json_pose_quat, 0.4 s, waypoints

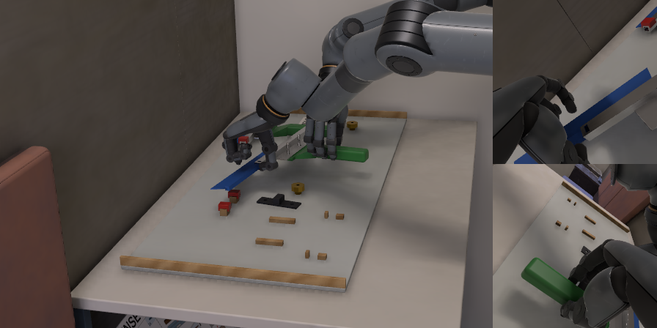R 574 -216 68, -2 1 -100, 16 99 0, 21, tips 16 27 123, 25 64 125, 6 65 124, -14 65 121. L 718 -104 59, 3 -1 -100, -98 17 -4, 27, tips 18 -16 108, 27 -76 109, 6 -44 68, -13 -41 61. Camera 238 1329 650, 30 -88 -36, -95 -30 -5
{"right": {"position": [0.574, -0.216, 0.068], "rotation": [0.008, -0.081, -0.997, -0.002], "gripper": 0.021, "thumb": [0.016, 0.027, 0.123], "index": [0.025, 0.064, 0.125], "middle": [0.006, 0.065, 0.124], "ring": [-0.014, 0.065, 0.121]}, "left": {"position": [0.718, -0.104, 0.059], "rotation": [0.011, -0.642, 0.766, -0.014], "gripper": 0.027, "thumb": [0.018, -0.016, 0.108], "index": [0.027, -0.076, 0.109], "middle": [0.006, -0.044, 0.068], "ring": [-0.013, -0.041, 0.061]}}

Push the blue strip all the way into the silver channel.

{"right": {"position": [0.574, -0.216, 0.069], "rotation": [0.005, -0.081, -0.997, -0.002], "gripper": 0.006, "thumb": [0.024, 0.077, 0.096], "index": [0.022, 0.030, 0.107], "middle": [0.006, 0.048, 0.117], "ring": [-0.013, 0.057, 0.118]}, "left": {"position": [0.723, -0.079, 0.060], "gripper": 0.030, "thumb": [0.018, -0.014, 0.108], "index": [0.027, -0.079, 0.108], "middle": [0.006, -0.044, 0.074], "ring": [-0.013, -0.041, 0.066]}}
